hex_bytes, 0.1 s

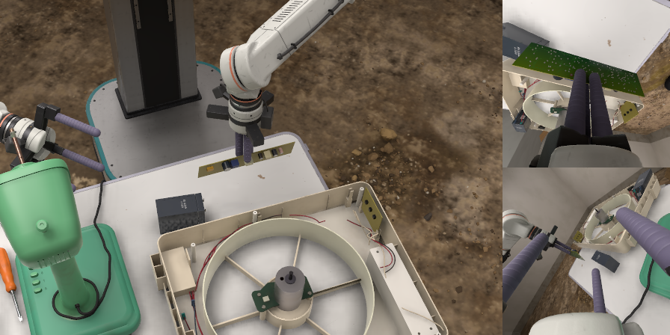R -285 1118 846, 92 7 -39, -39 -1 -92, 116. L 23 1204 943, 2 100 -6, 64 4 76, 9. Camera 1353, 2 80 60, 100 -3 0

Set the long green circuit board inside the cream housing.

80080080080080080000071083E81084279A811FFF
